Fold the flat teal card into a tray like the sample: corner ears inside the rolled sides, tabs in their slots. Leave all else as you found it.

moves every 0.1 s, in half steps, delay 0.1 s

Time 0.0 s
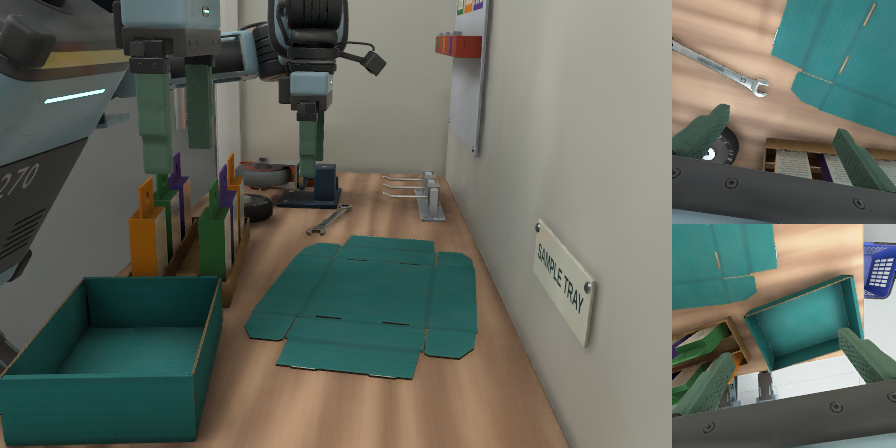C516 R473525390499600500494500400110e412462344 L497543482499600500494500400110e481505556

hold
B502498500
B506491500
B511483500
B516476501
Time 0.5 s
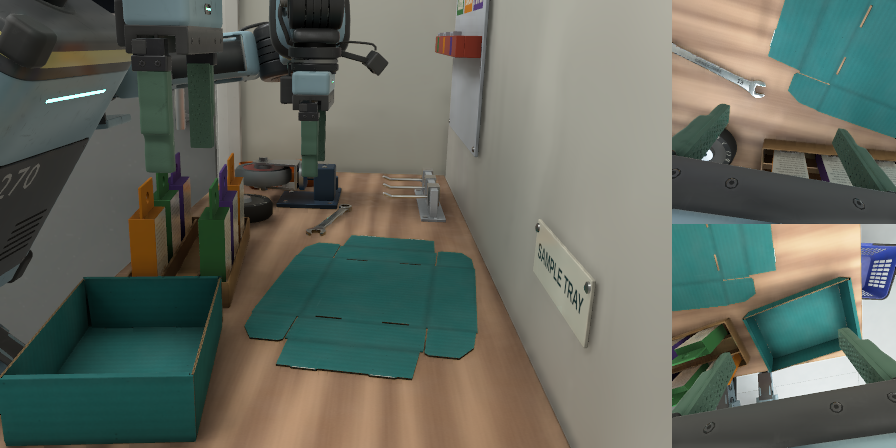C516 R475524387499600499494499400110e414462340 L499543478500600499494499400110e484505552

B520472501
B521470501
B520471500
B517475500
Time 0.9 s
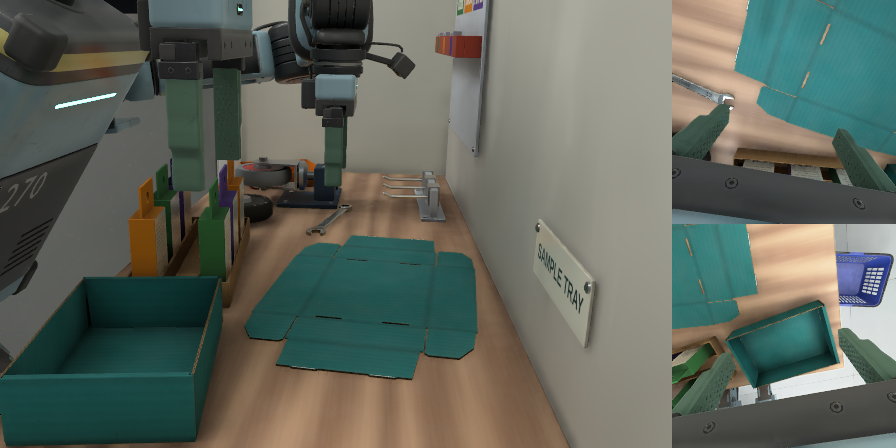C516 R483525373499600500494500400110e422462327 L508543465499600500494500400110e492505539

B512482500
B507490500
hold
hold
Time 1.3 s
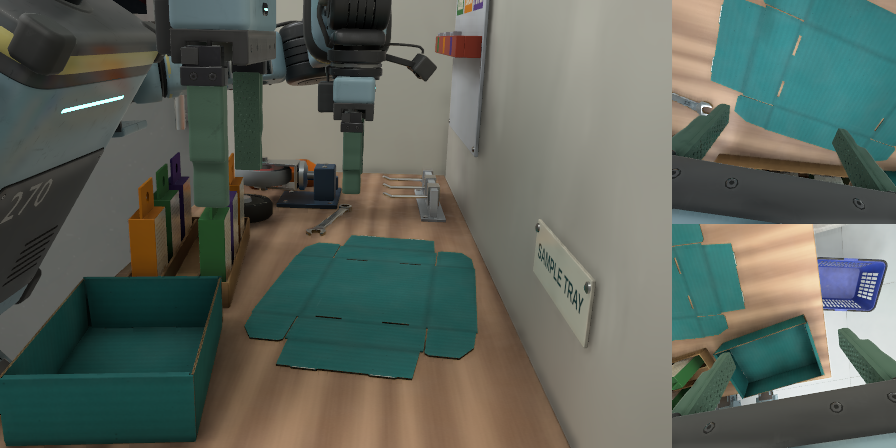C516 R487525368499600500494500400110e426462321 L511543459499600500494500400110e495505533

hold
hold
hold
hold
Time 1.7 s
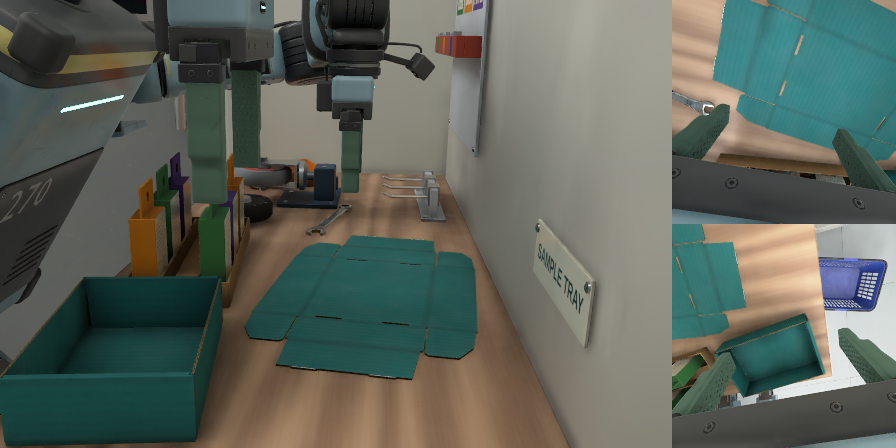C516 R487525368499600500494500400110e425462322 L511543459499600500494500400110e495505534

hold
hold
R500500497
R499500493500504500500
R499498487501508499500
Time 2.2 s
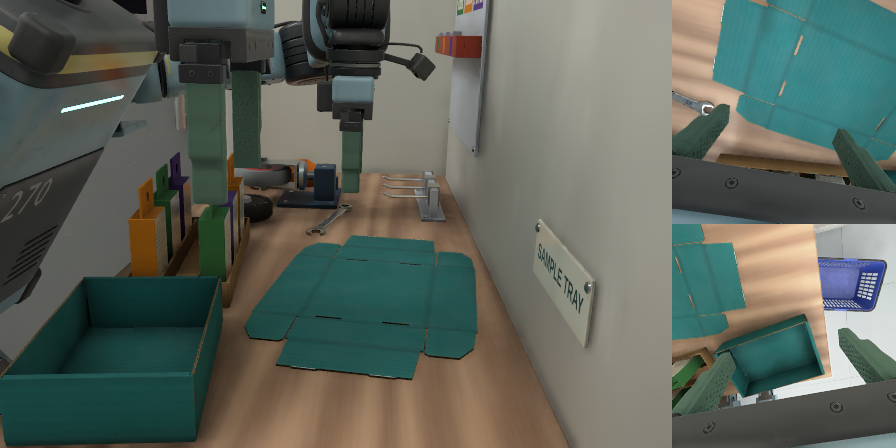C516 R486524368499600500493500400110e425462321 L511543459499600500494500400110e495505533

R497498481501512499500
R494498473500516497500
R493498466502520496500
R492498461503524497500
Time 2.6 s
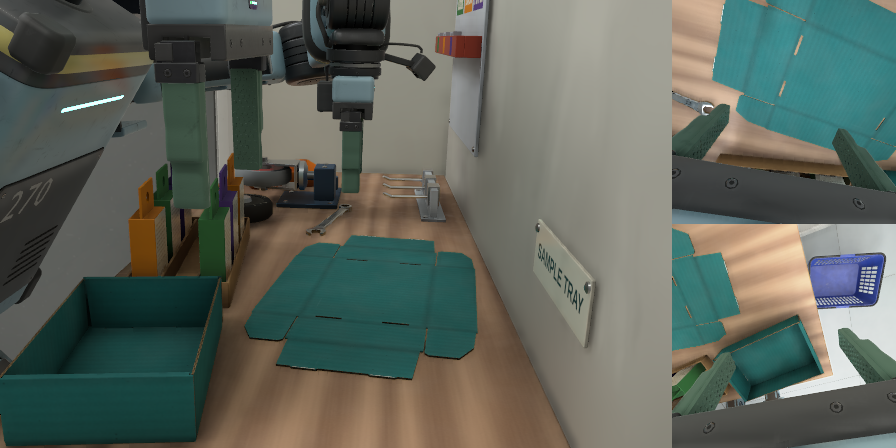C516 R486524362502600501481501402110e421465318 L511543459499600500494500400110e495505534

R489500458504528499500
R490504456506530497500
R488508454506532497500
R485512454507536499500
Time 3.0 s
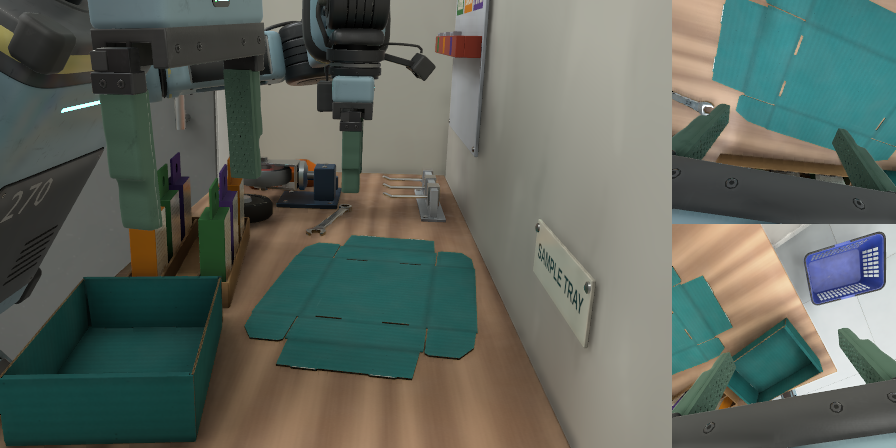C516 R483525352504600505459506409110e413473312 L511543459499600500494500400110e495505534

R484516455510538499500
R485520460510536499500e466552474
R486526464510536502500e473556476
R487532471511536503500e481566476
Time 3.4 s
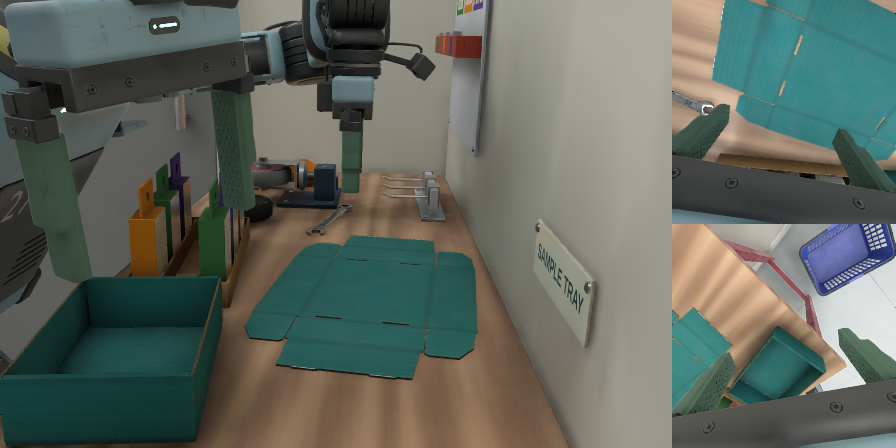C516 R480529343506599511435513425110e407485306 L511543459499600500494500400110e495505534

R491538478514536504500e488574478
R496540490515534505500e495580480
R500544500515532508500e508578485
R507546510514528509500e519578488
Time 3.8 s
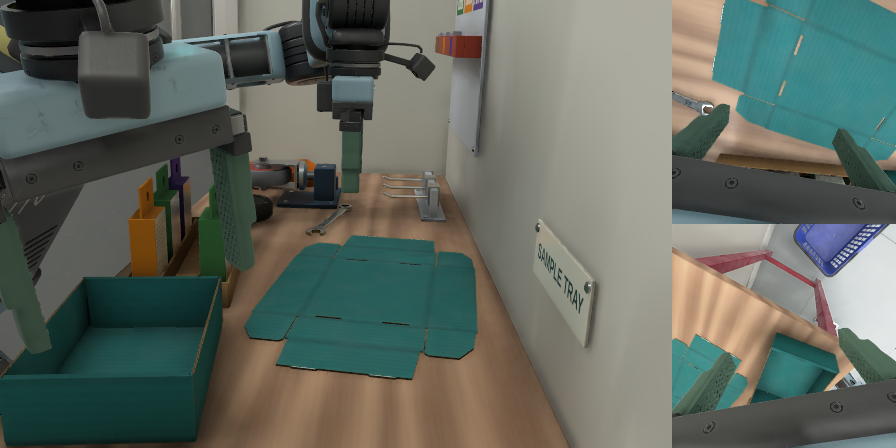C516 R479538341506598521417517446110e406502302 L511543459499600500494500400110e495505534

R513544521511526509500e533576495
R518542529509522510500e544578498
R523538541509516510500e555574504
R533530551510508508500e562562509
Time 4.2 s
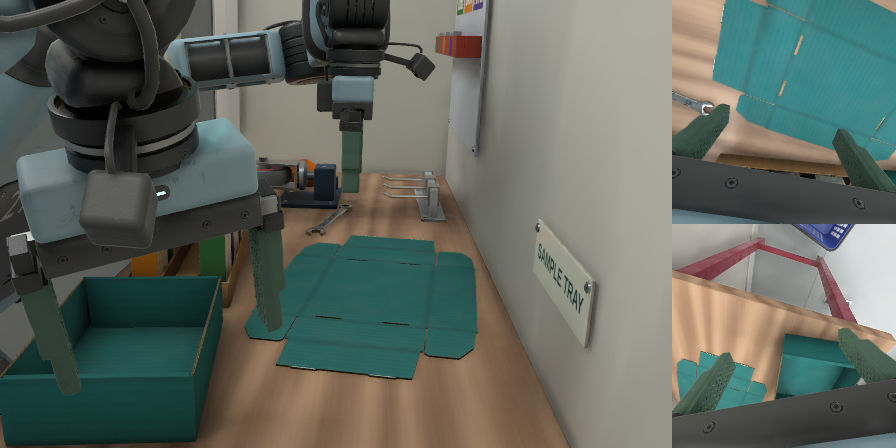C516 R483547347503596528408514462110e415519301 L511543459499600500494500400110e495505534

R538524560510496505500e574556517
R542516567508484500500e578542521
R544510573509474498500e578530524
R545504577509466495500e582518528
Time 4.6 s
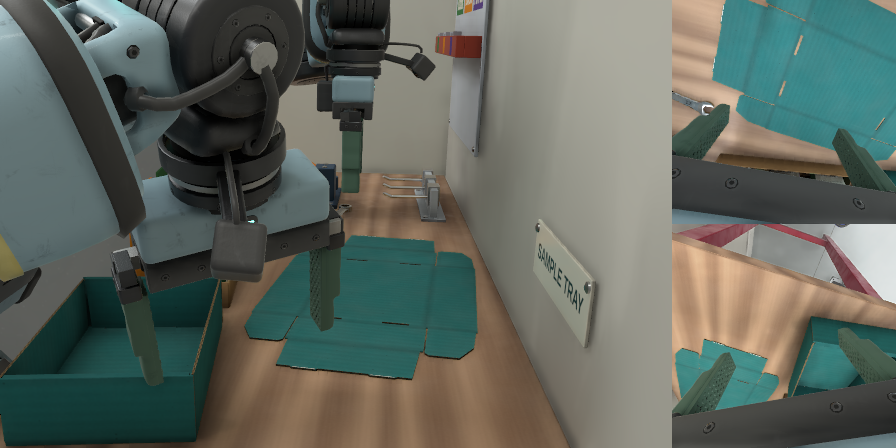C516 R492551361498594534413515454110e432529306 L511543459499600500494500400110e495505533

R542500580506462495500e583508533
R540496580503464495500e582498537
R537492580500464494500e579488540
R531490577496464493500e576480542
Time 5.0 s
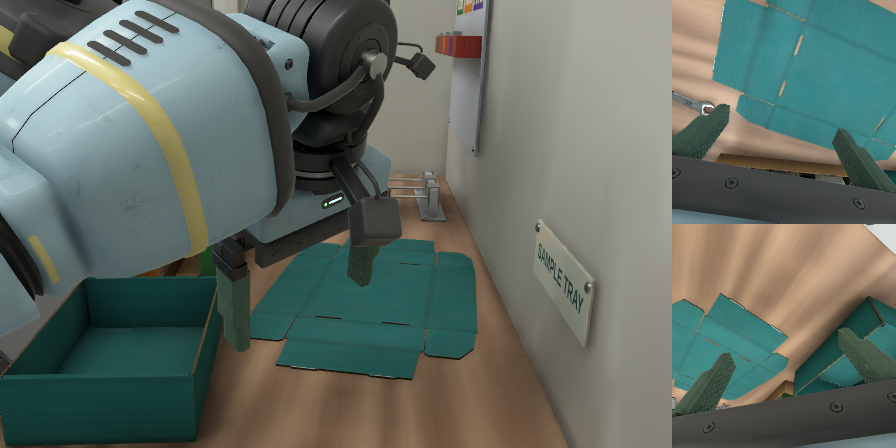C516 R501550379492593535429520432110e450529314 L511543459499600500494500400110e495505533

R527488572495464491500e567474542
R523488568492466491500e563466543
R519488561489470494500e559460544
R517488555488472492500e551458545
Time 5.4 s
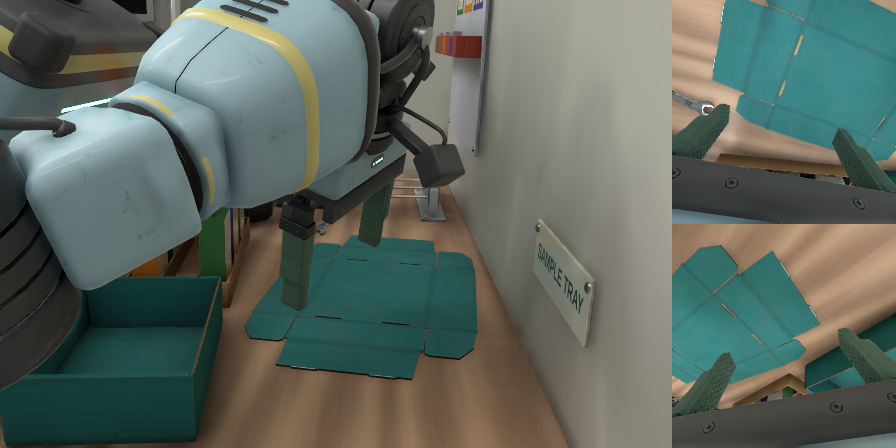C516 R506548394489596527451518415110e465521324 L511543459499600500494500400110e495505533

R516488548488474492500e542456540
R513488542486478494500e539456543
R511490536486480494500e532460539
R510490532486482491500e525462534
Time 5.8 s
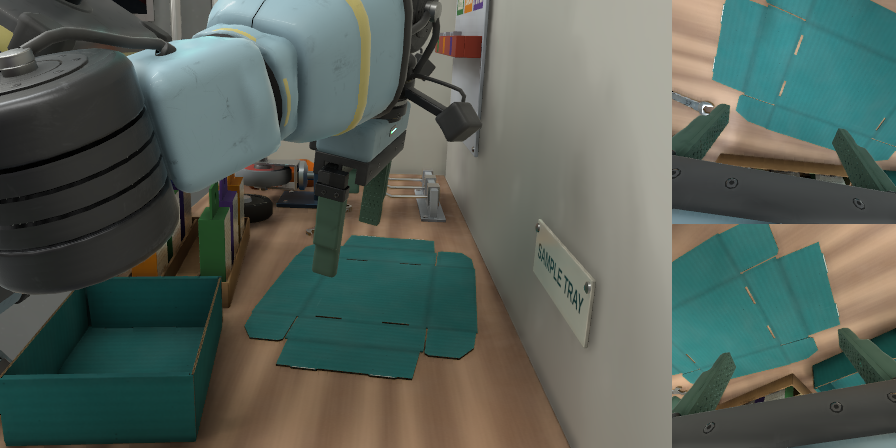C516 R509545403490598515468511406110e474512334 L511543459499600500494500400110e495505533

R509492525486484494500e521464532
R509490519488486495500e516466526
R508492517490488495500e512474522
R505496512492492497500e509478519
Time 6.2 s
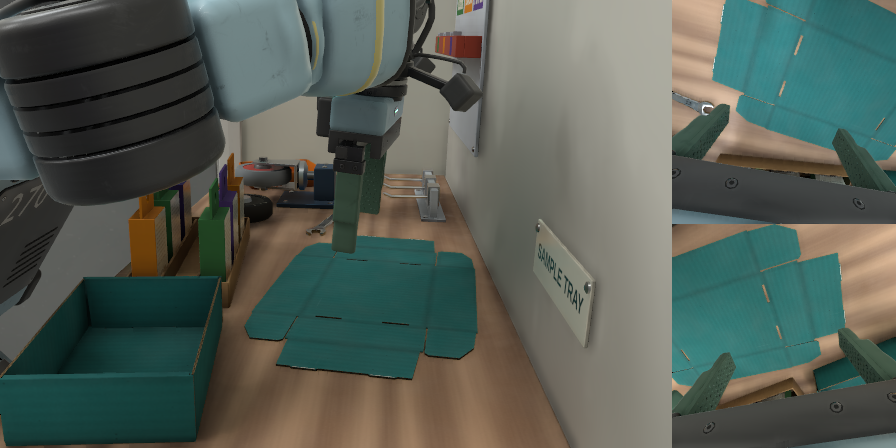C516 R511544408493600504479503402110e478505340 L511544459499600500494500400110e495506533

R505494509495494497500e506482513
R503500506496496498500e505492512
Re503494506
hold
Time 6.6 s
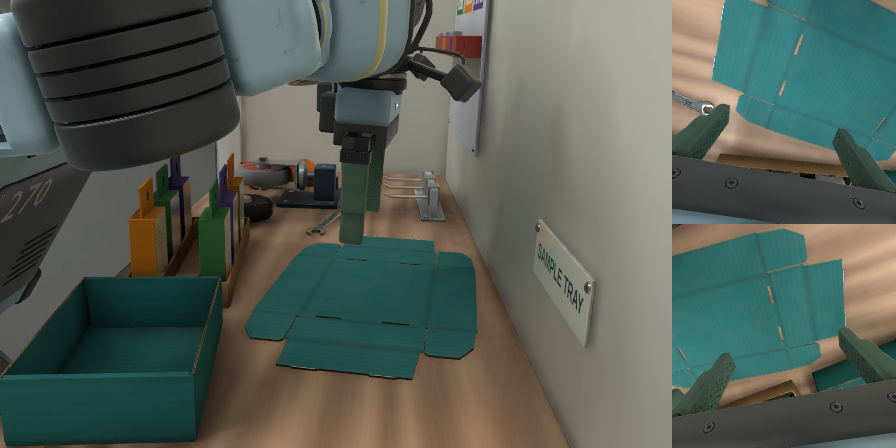C516 R511543410495600501482500402110e479502342 L511543459499600500494500400110e495505533

hold
hold
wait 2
L501502499500502500500
L503506497501506501500e499484499
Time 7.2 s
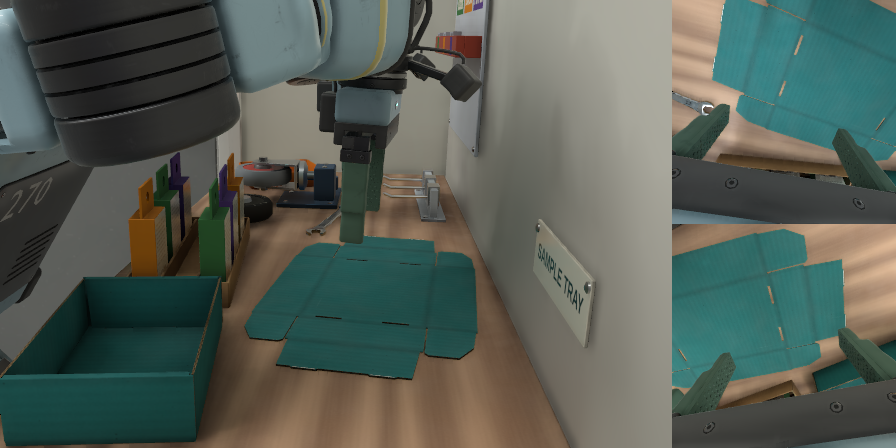C516 R511543409495600501482500402110e479502342 L511543459499600500494500400110e495505533

Re501500499 L507512499501508501500e496468501
L511514501501510501500e493460501
L515516505501510501500e492456500
L521518508501510501500e489454502
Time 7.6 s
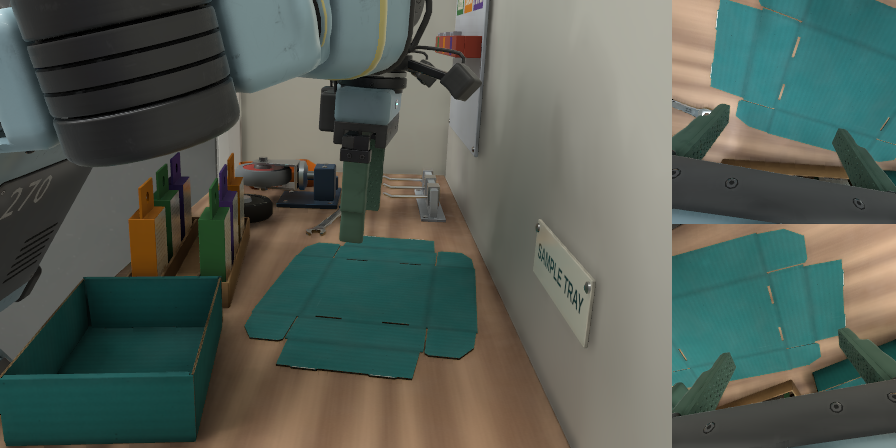C516 R511543409495600501482500402110e479502342 L513546459498600501488501401110e493497533

L526514514500508500500e484448506
L529510517499504499500e483450508
L527508518497504497500e486460505
R500500500 L523506517e487468504
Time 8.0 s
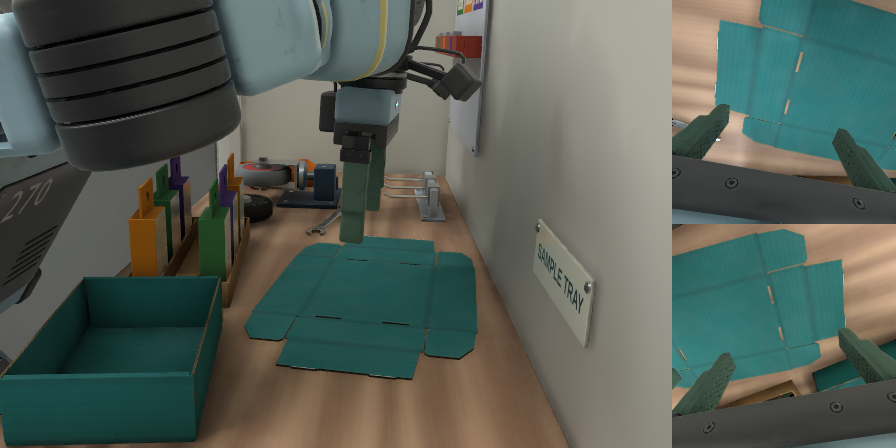C516 R511543409495600501482500402110e479502342 L519549463499600501483501402110e490487534

L516502512499500499500e491480502
L508500506e496490501
Le499498501
hold
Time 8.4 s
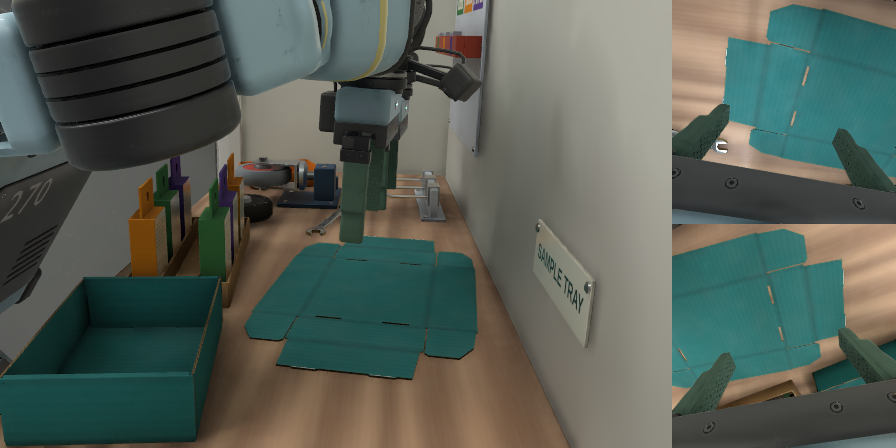C516 R511543409495600501482500402110e479502342 L522550465500600500482500402110e489484535

hold
R500504506500500500494 L500504500500500500460
R504528531 L501522499500500500460
R508554557500500500492 L503544497500500500460
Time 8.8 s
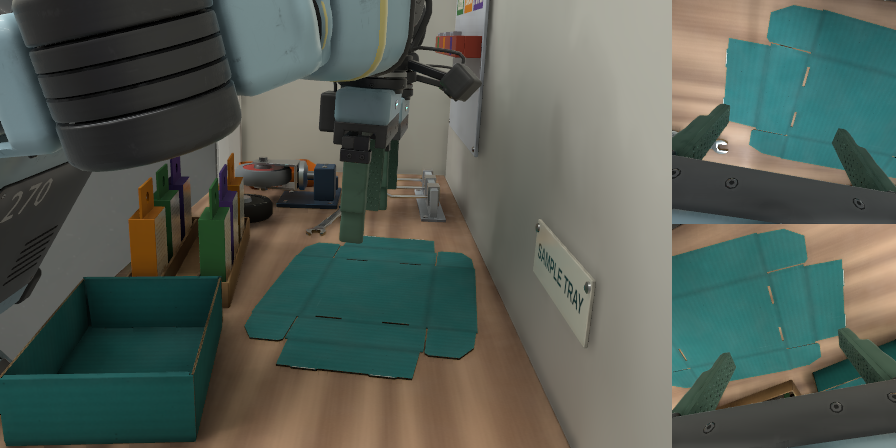C516 R511544411495600501482500402104e480504344 L522550465500600500482500402096e490485535

R509566567500500503500e530524554 L506554497500500500460
R511568566 L506554497500500500460
R507576553 L503552497500500500460
R504580537 L501552499500500500460
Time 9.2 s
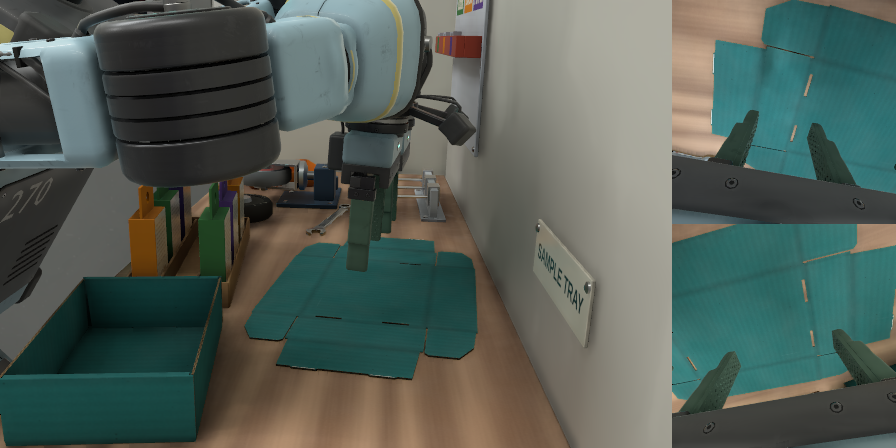C516 R513559425493600501482500402098e486510355 L523562464500600500482500402039e492491533

R503566519 L500546500499500499469
R500544506500500500497 L499540501
R496522496500496500500 L490524498500498500500e502502496
R491516490500492500500 L481516493501492501500
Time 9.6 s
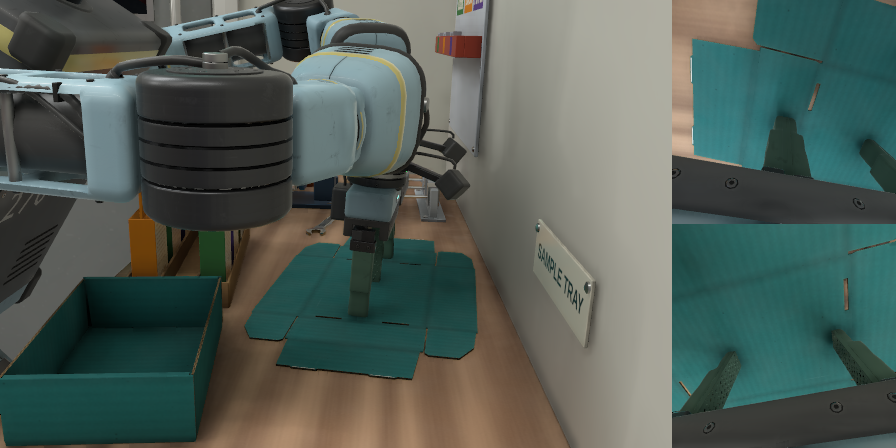C516 R514570428494600501482500402098e486515357 L523570464501600499482500402000e493494533

R481516482500486503500 L463516485500488503500
R474516475500482503500 L447518480500486503500
R474516475500486503500 L447518480501488504500
R478516479500490506500e494502484 L458518484500490506500
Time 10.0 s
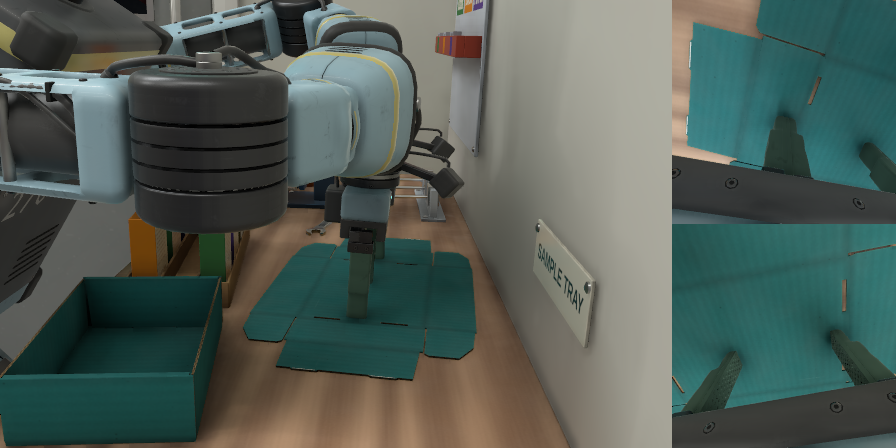C516 R511570426496600501492500400094e485515354 L517570463502600500492500400000e493491532

R484516485 L472518490
L481518493
hold
hold
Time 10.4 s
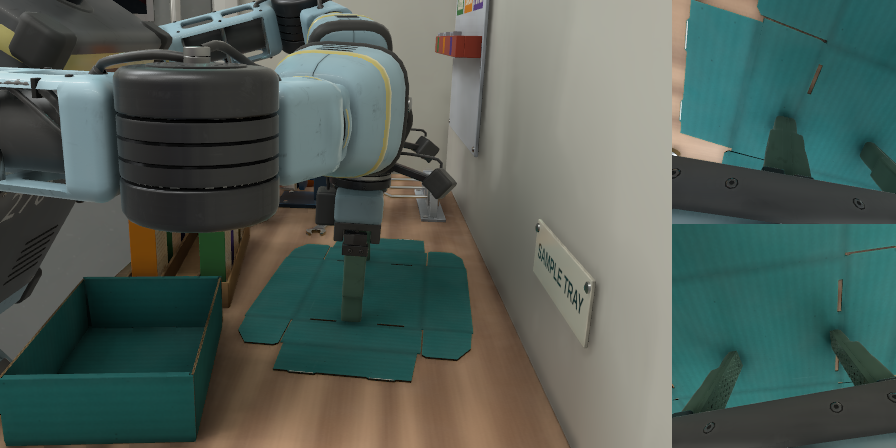C516 R510570425495600500495500400094e485514353 L515570461502600500495500400000e492491532

R485516484500492506500 L471518486501494504500
R479516473498484504500 L453518475501484504500
R472516460498476504500 L433518461498476504500
R469516453498470504500 L420518453497470505500e505490466
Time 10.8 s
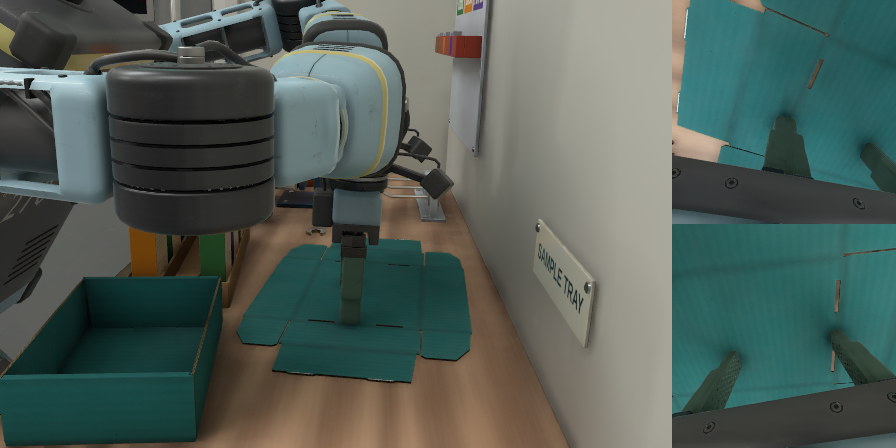C516 R508570422496600500503500400095e483515349 L510570459502600501504501400000e493490529

R500500497500500500500 L500500497500500500510
L504500499500498500505
R508502509
hold
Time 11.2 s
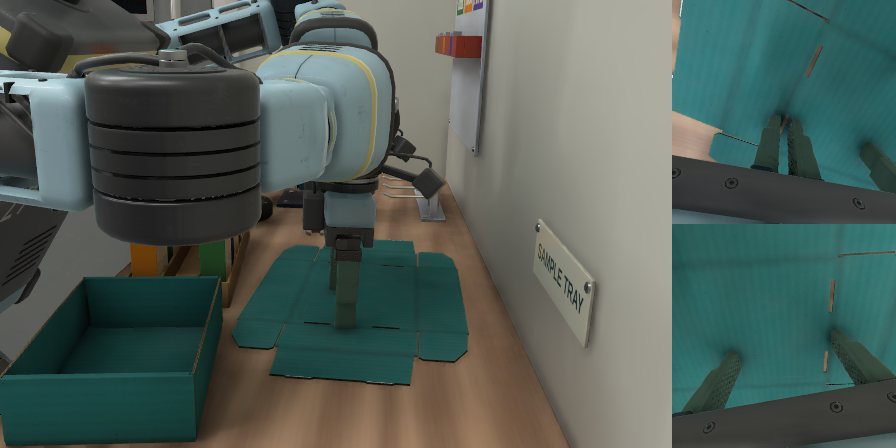C516 R507570421496600500506500400095e483515348 L508570457502600501506501400000e493490529

hold
R500498500 L504498502500502500500
R505488506501508501500 L528488507500514497500
R509476513500516503500 L553476509499526493500
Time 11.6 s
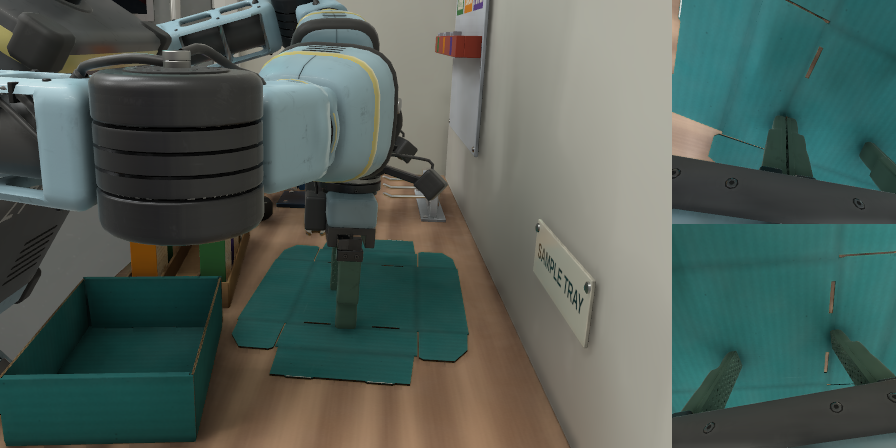C516 R507569421495600500505500400095e483514349 L509569458502600501504501400000e493490530

R512482519498522504500 L566472505499532490500
R513498521500522503500 L571476498501530489500
R508514515500514503500 L578482479501526483500e506498473
R503524503 L581488462500524479500e510498454
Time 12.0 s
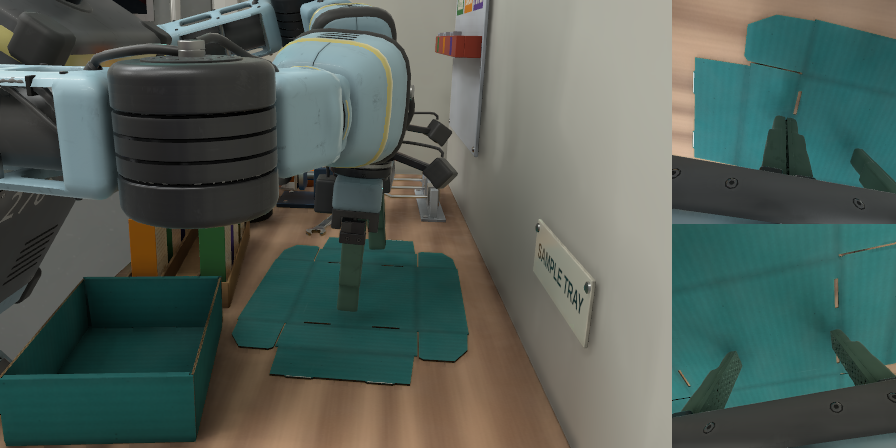C516 R510567425493600501490500401095e485514354 L524564458510599499482501402000e493490528

R500528500 L583494452501520477500
R500526500 L582498448501518475500
R500532500500500500500 L575514452500516476500
R500540500 L562532461500512482500
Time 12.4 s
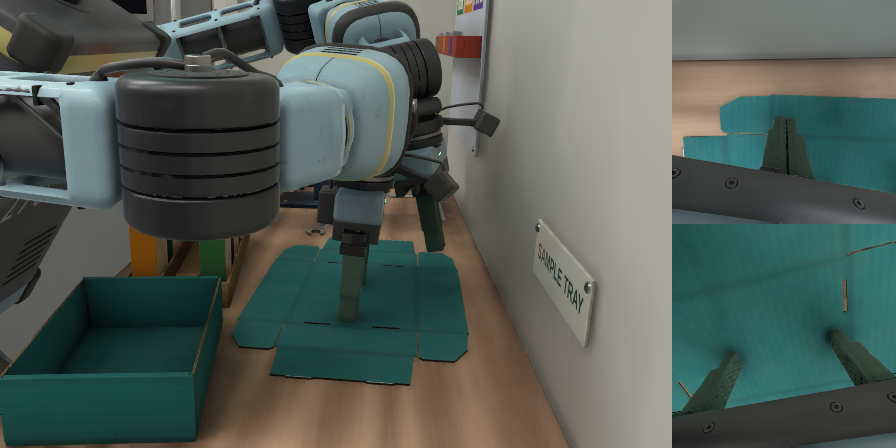C516 R510570425493600501489500401095e485516353 L541562447527596497467506406000e496493516

R499542499 L538540477501508489500
L515538492
L506524500
hold
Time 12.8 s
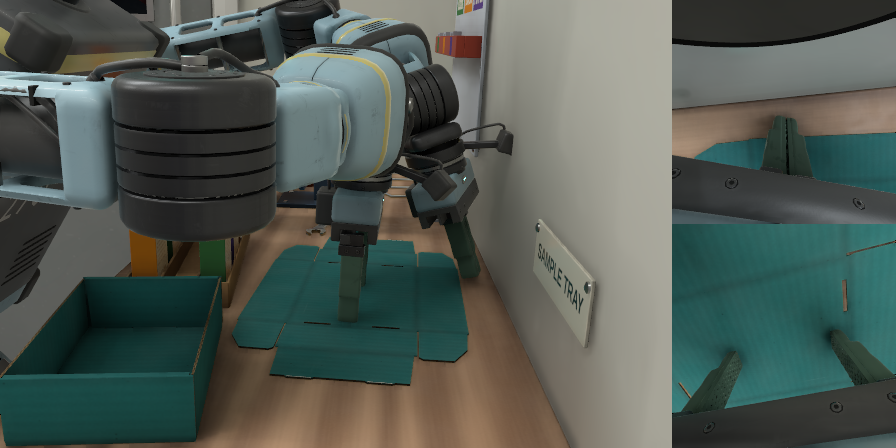C516 R510570425495600501489500401095e485516353 L547569443534594496463509407000e497497513

hold
L497506500503502506500
L490502501504504510500
L490494501502502511500
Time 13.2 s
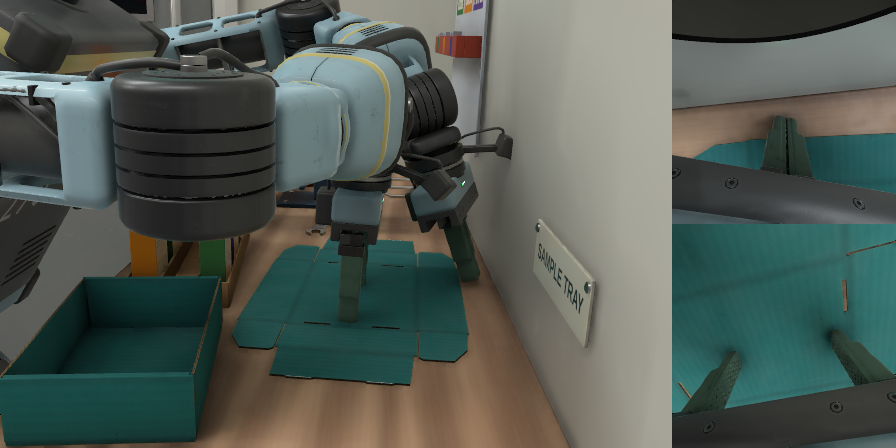C516 R510570425495600501489500401095e485516353 L547569443531595496462509408000e497497512

L493484501501500510500
L490476501501500510500
L486470502501500510500
L479468503
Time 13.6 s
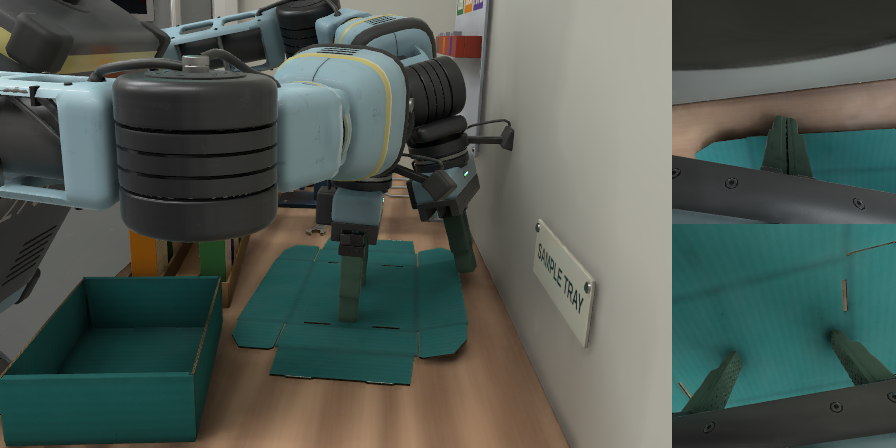C516 R510570425494600501489500401095e485516353 L546565444526596497461507408000e496495513

L479474503
L504492499497496500500
L531514496492490494500e502504496
L533536498488484492500
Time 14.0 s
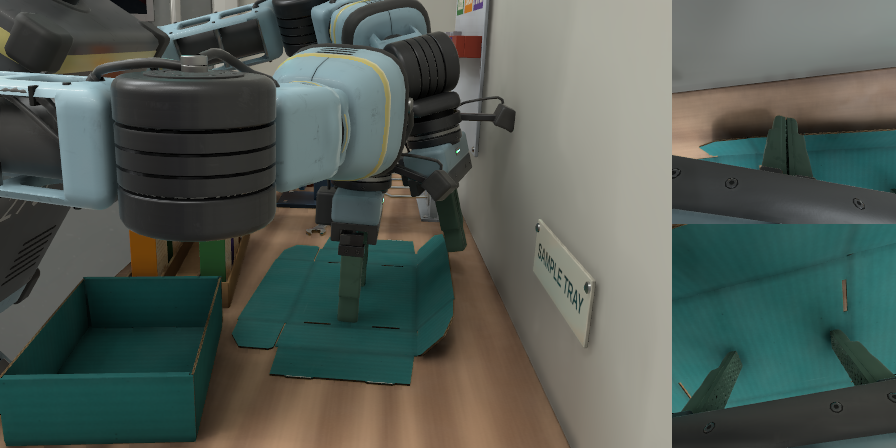C516 R510570425495600501489500401095e485516353 L544561444526596496463506407000e496493513

L520548501485482495500
L503534506486484505500
L490510509488486516500
L487488509489488523500
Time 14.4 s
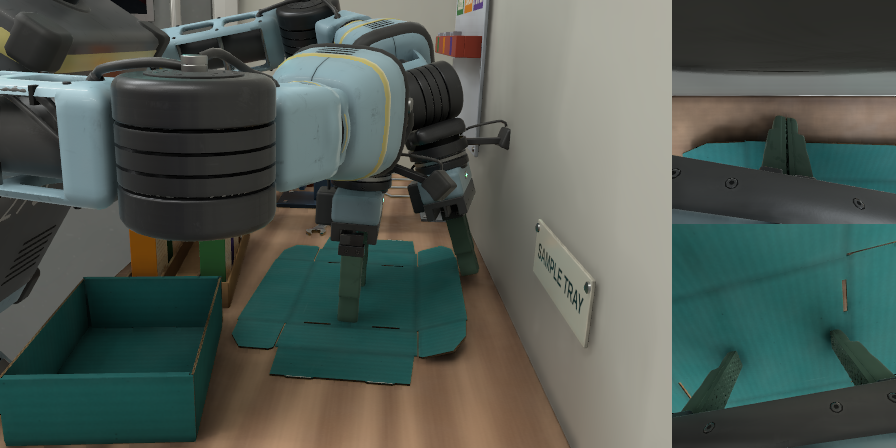C516 R510570425495600501489500401095e485516353 L546568444527596489475496403000e497497517

L481480512487490528500
L471474515483490529500
L461472519481492530500
L454478520483498532500
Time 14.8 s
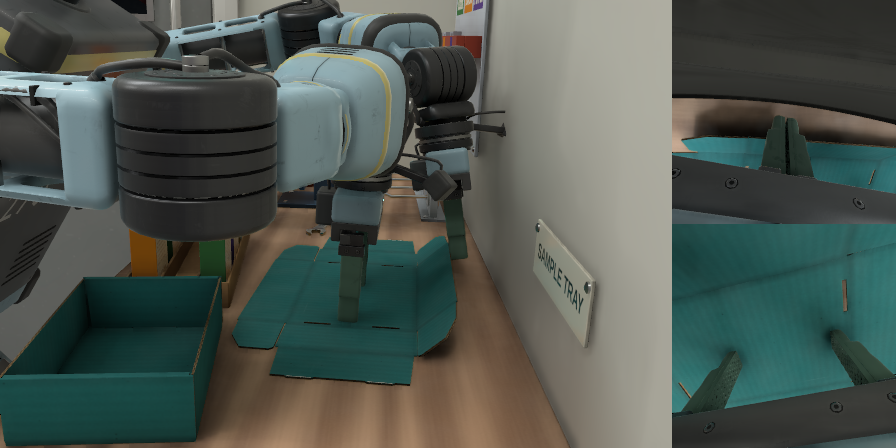C516 R510570425495600501489500401095e485516353 L542561446510597479486480403001e496498524

L451484517483502529500
L450498513486504526500
L450512510492504524500
L459530505496504517500e499516514
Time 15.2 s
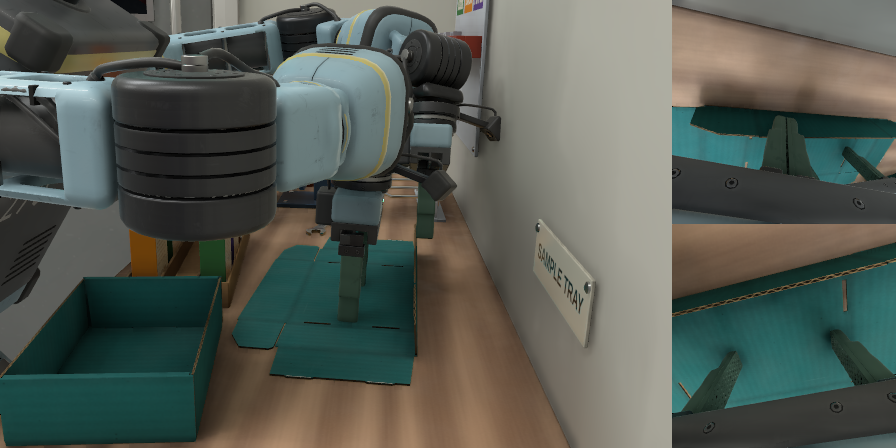C516 R510570425495600501489500401095e485516353 L530559449491594468490467406000e495502533

L470544503500502508500e500512508
L483548502
L489550502500500500500
L490558501
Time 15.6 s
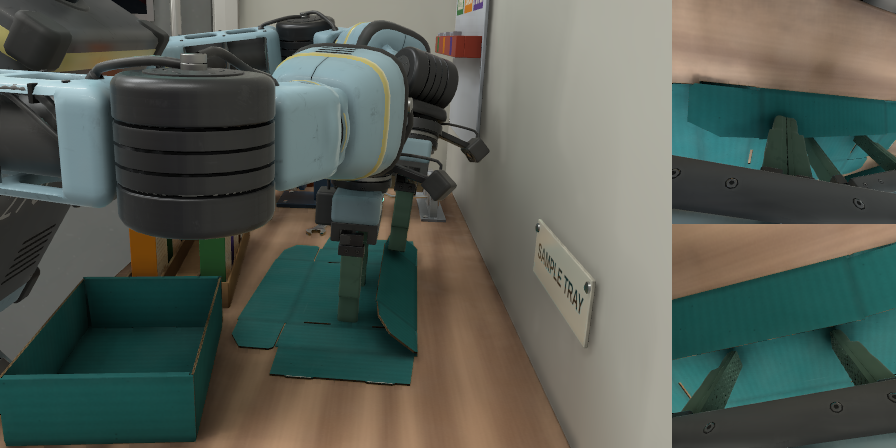C516 R510570425495600501489500401095e485516353 L525564450487593466491465407000e494504536

L493562501
L494562500
hold
hold
